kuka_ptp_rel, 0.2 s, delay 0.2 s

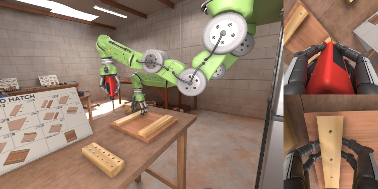R joints -26 41 26 31 139 121 -14, 608 62 34, -1 1 -100, -100 1 1, 43, tips 19 -29 145, 18 30 146, -18 30 146, -18 -29 146. L joints 11 31 75 10 107 165 -39, 596 288 235, -2 -4 -100, 69 72 -5, 17, tips 21 16 144, 18 -18 145, -18 -16 145, -18 18 145. Torso joints 678. Base. Camera -10 708 364, 65 -73 -21, -75 -66 -6

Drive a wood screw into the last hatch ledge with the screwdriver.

R: PTP_REL {A1 -0.03, A2 -0.04, A3 0.05, A4 0.02, A5 -0.04, A6 0.04, A7 0.00}
R: GRIP(28.5)
L: PTP_REL {A1 -0.96, A2 -0.80, A3 -2.70, A4 3.24, A5 1.31, A6 -1.36, A7 2.25}
L: GRIP(3.0)
